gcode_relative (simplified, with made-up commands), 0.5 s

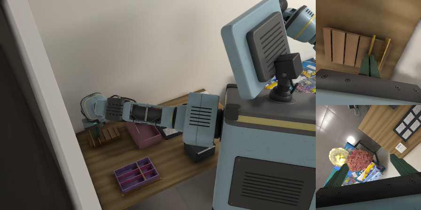R 485 10 457, 0 0 -100, 0 100 0, 110. L 204 817 40, 0 0 -100, -64 77 0, 1. Base. Camera -695 190 1075, 74 22 -63, 25 -97 -5

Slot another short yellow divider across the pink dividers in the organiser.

T2 G91 G1 X-8.4 Y-10.4 Z31.4 A0.0 B0.0 C0.0 S0.0
